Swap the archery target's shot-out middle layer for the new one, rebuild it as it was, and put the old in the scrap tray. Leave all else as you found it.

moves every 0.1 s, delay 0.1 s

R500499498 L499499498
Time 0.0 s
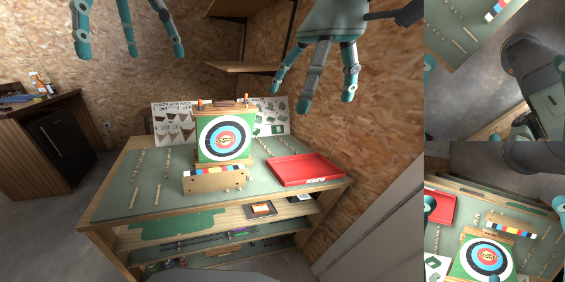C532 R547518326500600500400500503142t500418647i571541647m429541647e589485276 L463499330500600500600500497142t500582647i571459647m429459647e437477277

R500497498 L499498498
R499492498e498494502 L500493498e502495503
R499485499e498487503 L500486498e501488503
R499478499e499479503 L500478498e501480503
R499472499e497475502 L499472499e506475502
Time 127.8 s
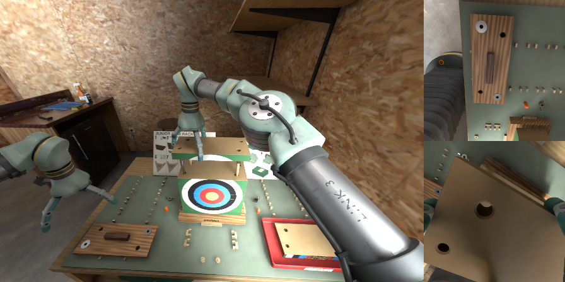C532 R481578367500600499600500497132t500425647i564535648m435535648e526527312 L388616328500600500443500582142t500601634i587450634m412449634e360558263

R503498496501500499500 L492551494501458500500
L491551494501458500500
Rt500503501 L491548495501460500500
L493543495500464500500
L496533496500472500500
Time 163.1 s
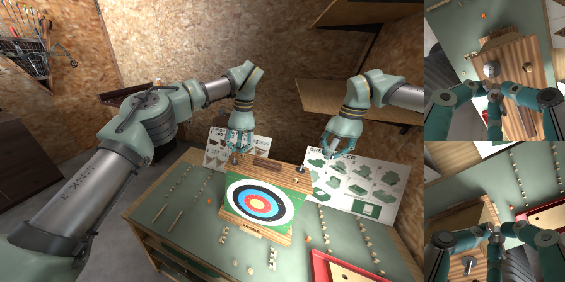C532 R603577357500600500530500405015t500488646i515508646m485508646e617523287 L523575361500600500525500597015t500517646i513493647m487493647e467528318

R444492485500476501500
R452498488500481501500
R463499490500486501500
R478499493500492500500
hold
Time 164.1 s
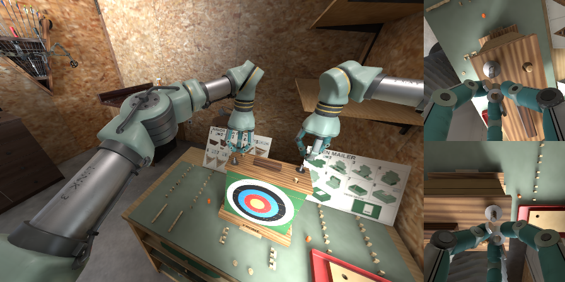C532 R582575351500600500559500419015t500488646i515508646m485508646e615521288 L523575360500600500525500597015t500517646i513493647m487493647e468528318

R498499499
R497499500
R497499500
hold
hold
hold
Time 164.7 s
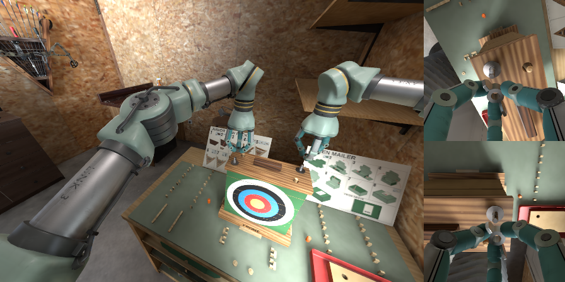C532 R581575351500600500559500419015t500488646i515508646m485508646e614521288 L523575360500600500525500597015t500517646i513493647m487493647e468528318

R498498499
R496498500 L496499498 B500500498
R494498501500499500500 L494499498500499500500 B500500496
R492499502 L491499499500498500500 B500500493
R490499504500498500500 L489499499 B500500491
R487499505500497500500 L486499500500497500500 B500500489
R485498507500497500500 L484499500500497500500 B500500487
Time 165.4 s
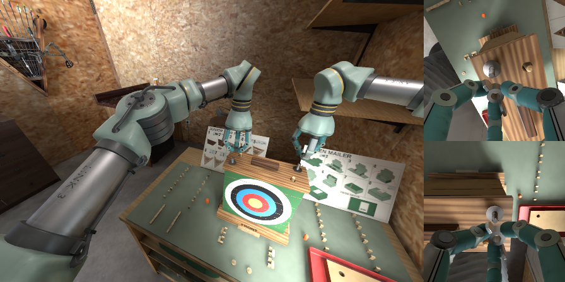C532 R579575353500600500560500420015t500488646i515508646m485508646e613521290 L521575361500600500523500597015t500517646i513493647m487493647e465528318

R483498507500496500500 L481498500500496500500 B500500485
R481498508500496500500 L480498500500496500500 B500500482
R479498509500495500500 L478498500500496500500i494507497m509508494 B501500481
R477498510500496500500 L477499500500496500500 B501500479
R476499511500496500500 L475499500500495500500 B500500478
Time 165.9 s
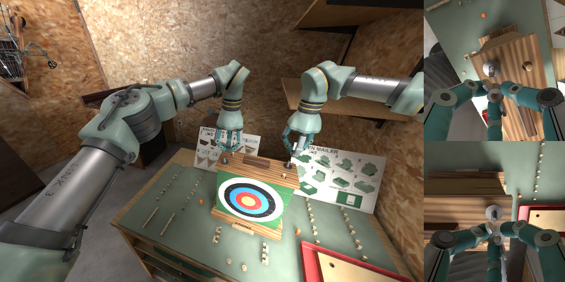C532 R571575357500600500565500424015t500488646i515508646m485508646e607520295 L513574362500600500517500598015t500517646i514493647m487493646e457528319

R474499511501495500500 L473500500500495500500 B500500477
R473498510501494500500 L472499498500495500500 B500500477
R472498509501494500500 L471498498500495500500 B501500476
R471499510500494500500 L471499498500494500500i493506496 B500500474
R471499510500494500500 L471499498500494500500 B500500474
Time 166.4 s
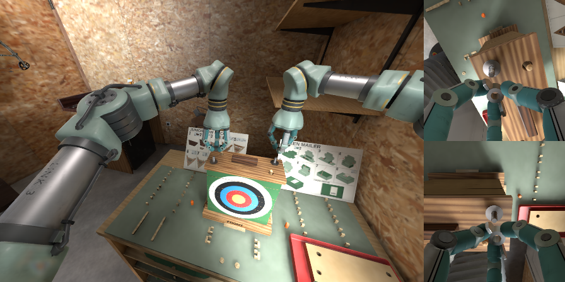C532 R559575362500600500571500430015t500488646i515508646m485508646e597520302 L500575362500600500509500600015t500517646i514493647m487493646e444527321

R471499510500494500500 L471499498500494500500 B500500474
R471498508500495500500 L471498497500494500500 B501500475
R470498508500495500500 L471498497500494500500 B501500475
R470499508500495500500 L471499496500494500500 B500500475
R471499507501494500500 L472499496500495500500 B500500476
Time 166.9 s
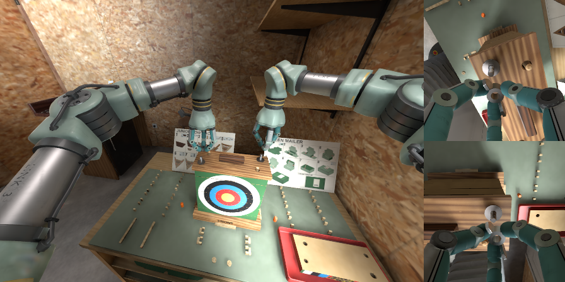C532 R547575367500600500577500436015t500488646i515508646m485508646e586520308 L488575361500600500500500600015t500517646i514493647m487493646e432528319

R473498505501494500500 L474499495500495500500 B500500477
R475498504501495500500 L476498495500495500500i492505496m508509495 B501500478
R476499505500496500500 L477499495500495500500 B500500479
R478499504500496500500 L479499495500496500500 B500500481
R480499503500496500500 L481499495500496500500 B500500483
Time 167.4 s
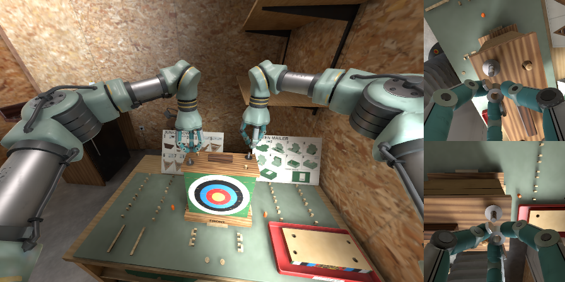C532 R537575370500600500581500442015t500488646i515508646m485508646e577520311 L479575360500600500493500600015t500517646i513493647m487493647e424528317

R482498502500496500500 L483498495500497500500 B501500485
R484499501500497500500 L485498496500497500500e490506499 B500500486
R487499501500498500500 L487499496500497500500e491506499 B500500488
R490499500500498500500 L490500496 B500500491
R492498499 L493499496500498500500 B500500494
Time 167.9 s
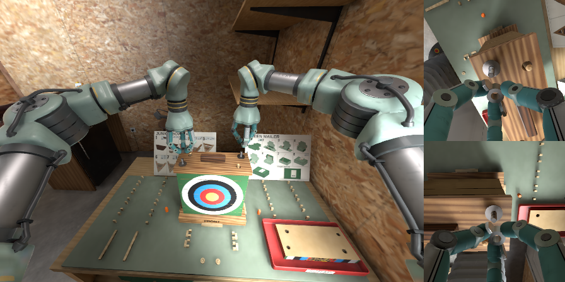C532 R529575371500600500584500446015t500488646i515508646m485508646e570520313 L472575359500600500488500599015t500517646i513493647m487493647e417529316

R494499499 L496498497 B500500496
L498498498
hold
L500499499
hold
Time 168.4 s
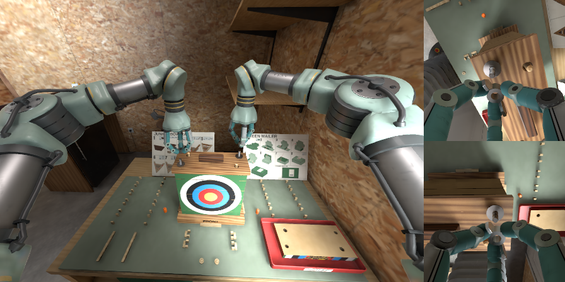C532 R527575372500600500585500447015t500488646i515508646m485508646e568521313 L470575358500600500487500599015t500517646i513493647m487493647e416529315

hold
R500502498 L498502497
R500506499 L496505497
R500512500 L495511497
R500516500 L496514497
R500516499i489495495m512494494 L498516497
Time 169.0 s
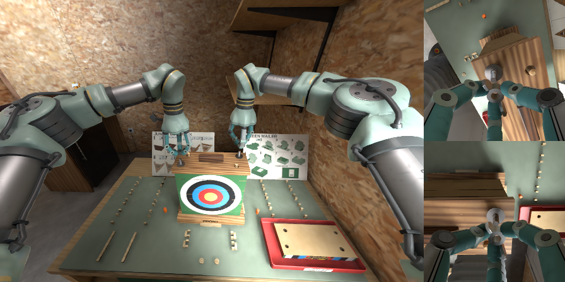C532 R527578372500600500585500447015t500488646i515508646m485508646e568523314 L469578358500600500487500599015t500517646i513493647m487493647e414532316

R500514499 L500515498
R501510498 L500511498
R501507498 L500507498
Li493507495m508509495
hold
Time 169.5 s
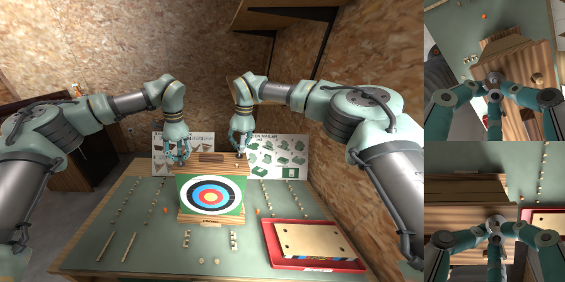C532 R527583372500600500585500447015t500488646i515509646m486508646e569525315 L468583358500600500487500599015t500517646i513493647m487493647e412535316

hold
R501499498
R501497498
R501492498
R500486498
